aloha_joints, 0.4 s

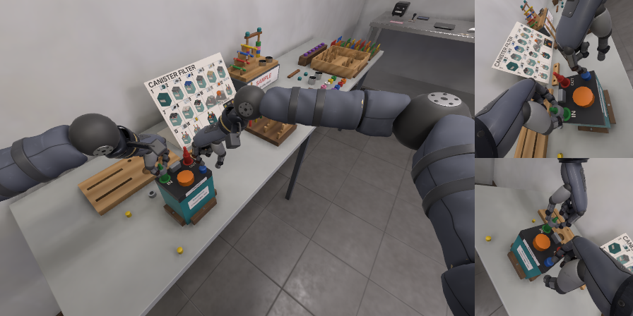R joints 92 25 -97 92 99 -47 -11, 533 30 192, 0 0 -100, 28 96 0, 17, tips 15 24 124, 15 70 125, 7 43 74, -10 40 66, -22 39 60. L joints 73 53 -73 119 56 -73 48, 523 162 199, -1 1 -100, -95 32 1, 10, tips 17 -28 124, 17 -63 125, 7 -43 67, -10 -40 59, -21 -40 54. Torso joints 769. Base. Head -6 46. Camera 130 -8 622, 69 -7 -72, -10 -99 0
[1.277, 0.917, -1.266, 2.072, 0.983, -1.275, 0.834, 0.10, 0.017, -0.028, 0.124, 0.017, -0.063, 0.125, 0.007, -0.043, 0.067, -0.010, -0.040, 0.059, -0.021, -0.040, 0.054, 1.611, 0.444, -1.692, 1.602, 1.721, -0.826, -0.184, 0.18, 0.015, 0.024, 0.124, 0.015, 0.070, 0.125, 0.007, 0.043, 0.074, -0.010, 0.040, 0.066, -0.022, 0.039, 0.060, 0.769, 0.000, 0.000, 0.000, -0.100, 0.799]

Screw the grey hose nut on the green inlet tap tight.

[1.292, 0.944, -1.250, 1.847, 1.560, -1.078, -0.199, 0.00, 0.019, -0.065, 0.108, 0.022, -0.028, 0.107, 0.007, -0.044, 0.063, -0.010, -0.042, 0.057, -0.021, -0.041, 0.052, 1.612, 0.443, -1.691, 1.600, 1.722, -0.828, -0.184, 0.18, 0.015, 0.025, 0.124, 0.015, 0.070, 0.125, 0.006, 0.043, 0.074, -0.010, 0.040, 0.066, -0.022, 0.039, 0.060, 0.768, 0.000, 0.000, 0.000, -0.103, 0.798]
